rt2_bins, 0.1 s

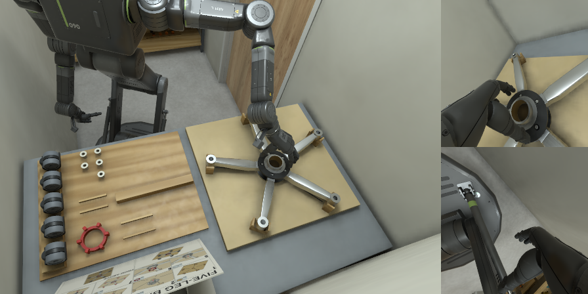R -42 -210 488, -65 53 -54, 3 -69 -72, 96, tips 15 -12 123, 21 106 124, 4 106 125, -12 107 122, -28 104 102. L 250 730 922, 1 2 -100, -12 -99 -2, 94, tips 15 8 124, 24 -101 125, 6 -101 125, -10 -40 66, -21 -39 60. Base. Camera 812 534 1776, -55 -1 -84, -19 98 11

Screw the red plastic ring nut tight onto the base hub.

0 128 128 128 128 128 128 0 128 128 128 128 128 128 128 128 128 128 128 128 128 128 128 137 115 135 128 128 119 6 128 128 128 128 128 128 128 128 128 128 128 128 128 128 128 128 128 128
